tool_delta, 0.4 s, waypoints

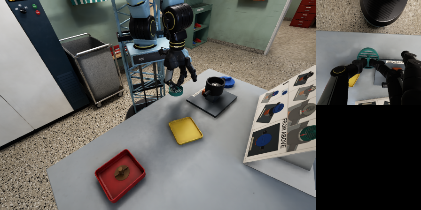R 63 398 576, 1 100 -1, 75 0 66, 3, tips 0 -15 175, 30 99 175, 0 11 178, -30 101 174. Camera 505, -4 67 74, 100 6 0

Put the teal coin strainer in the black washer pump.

R433577441500501499497t500507498i500498501m500485494r500495502
